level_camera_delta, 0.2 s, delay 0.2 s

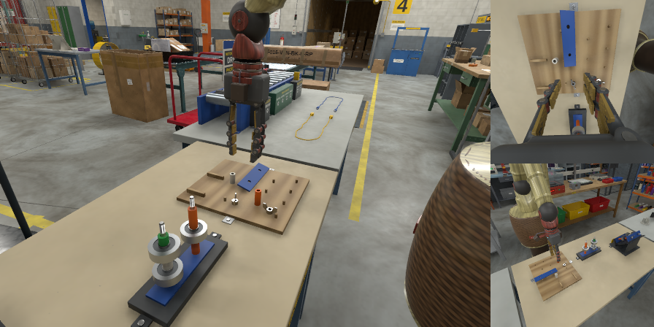R 5 265 600, -1 100 -1, 90 0 -43, 51. Base. Camera 396, 1 45 89, 100 -3 0

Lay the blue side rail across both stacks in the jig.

R533534576502501500500 B500500500
